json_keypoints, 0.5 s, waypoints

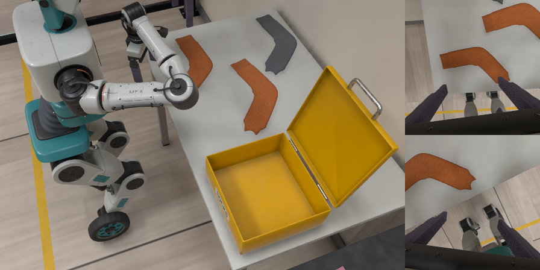R 297 -90 153, 5 6 -100, -63 -77 -8, 128. L 497 45 254, 0 0 -100, 0 -100 0, 128. Base. Camera 72 -1067 1107, 25 54 -81, 91 -42 0
{"right": {"points": [291.0, -96.9, 272.8, 344.4, -33.0, 159.0, 250.5, -146.8, 147.3]}, "left": {"points": [497.5, 45.1, 373.7, 497.4, -29.0, 253.8, 497.4, 119.0, 253.7]}, "base": [0.0, 0.0, 0.000]}

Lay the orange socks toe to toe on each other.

{"right": {"points": [291.0, -97.2, 273.0, 344.2, -33.3, 159.1, 250.4, -147.2, 147.5]}, "left": {"points": [497.5, 45.3, 374.0, 497.5, -28.8, 254.0, 497.4, 119.2, 253.9]}, "base": [113.9, -7.8, -0.139]}
